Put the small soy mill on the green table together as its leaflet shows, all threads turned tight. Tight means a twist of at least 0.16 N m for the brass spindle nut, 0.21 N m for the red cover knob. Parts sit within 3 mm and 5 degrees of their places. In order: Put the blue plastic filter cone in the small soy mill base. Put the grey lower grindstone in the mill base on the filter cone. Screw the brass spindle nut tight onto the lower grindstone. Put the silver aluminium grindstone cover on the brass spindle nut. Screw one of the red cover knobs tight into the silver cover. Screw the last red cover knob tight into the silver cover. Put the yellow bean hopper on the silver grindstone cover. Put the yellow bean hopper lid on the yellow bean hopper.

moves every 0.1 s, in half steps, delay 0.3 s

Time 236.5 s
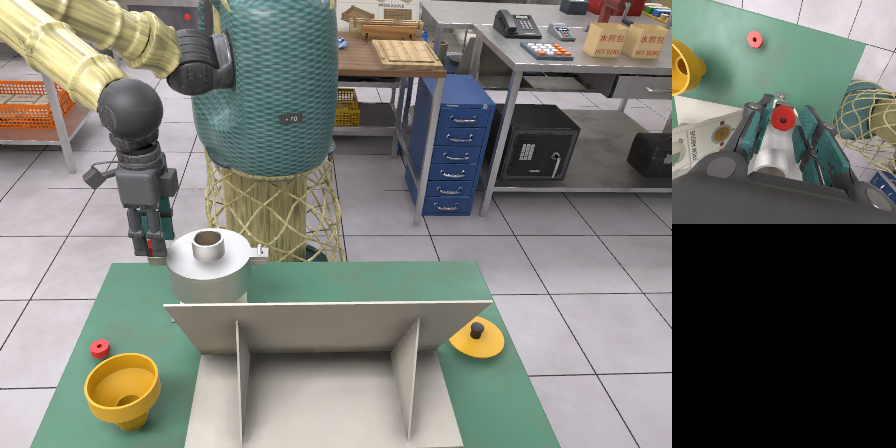C534 R430633430500600500497500600036e337540498

R501500502502396499500
R501500502500396500500e486536490
R502500499500394500500
R502500499502394499500e489530491
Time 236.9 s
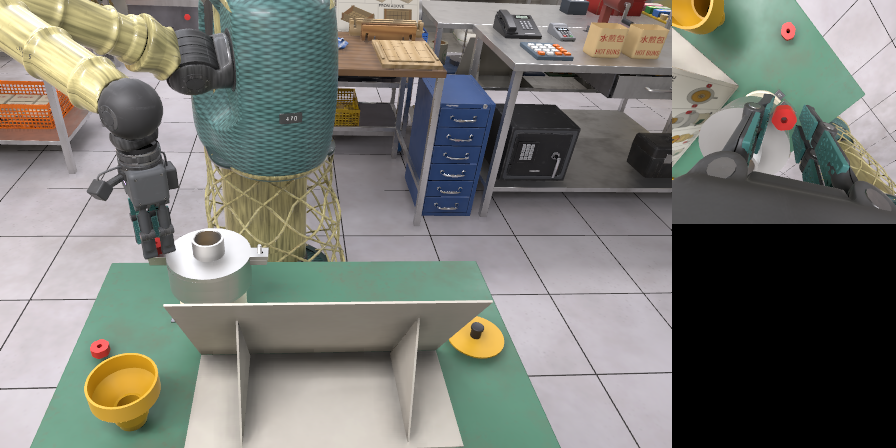C534 R429633430500600500432500573036e333547496

R502500499502396499500
R501500502500396500500e490526495
R501498502500396500500
R501498502500396500500e492522494
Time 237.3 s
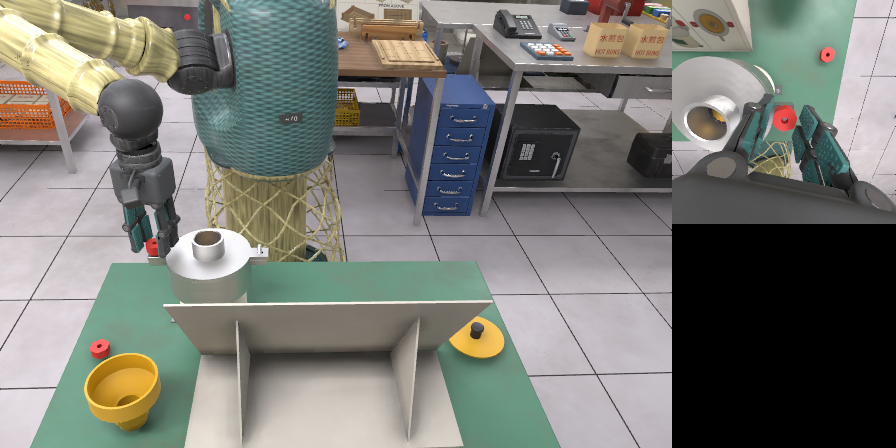C534 R430633430500600500400500503036e331553494

R502500499500394500500
R502502499502396499500e494522494
R501500502502394499500
R501500502500394500500e492520496
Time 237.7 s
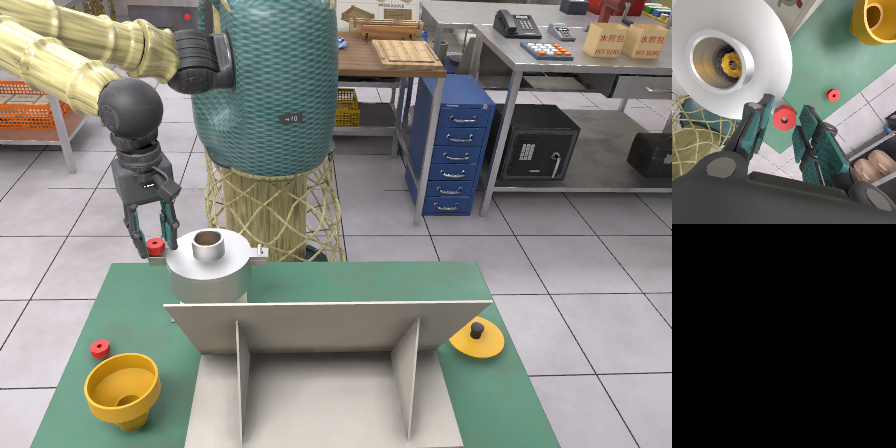C534 R430633430500600500427500431036e329558493

R502498499500396500500
R500500500500396500500e496518495
R502498499500394500500
R501500502502394499500e495516497
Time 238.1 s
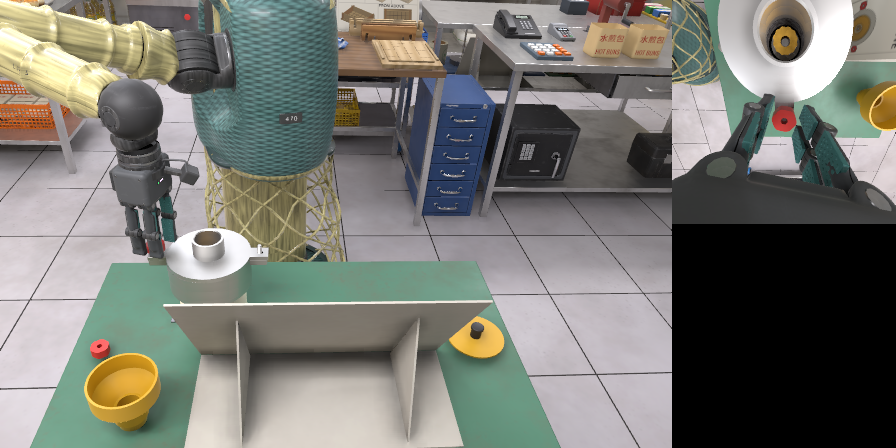C534 R429633430500600500498500400036e328562492

R503500501502396499500
R501500502500396500500e495518497
R501498502500394500500
R500500500502394499500
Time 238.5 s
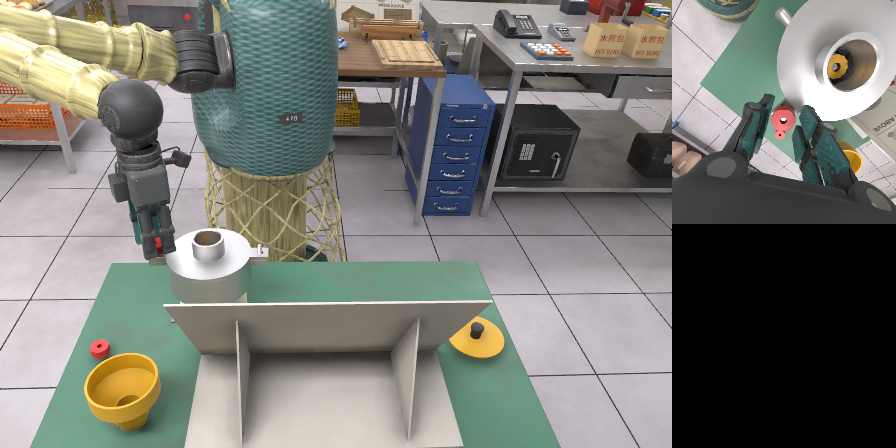C534 R430633430500600500569500428036e327565491

R502498499502396499500e497512497
R503500501500396500500
R501502502500396500500e495516497
R500498500500400500500
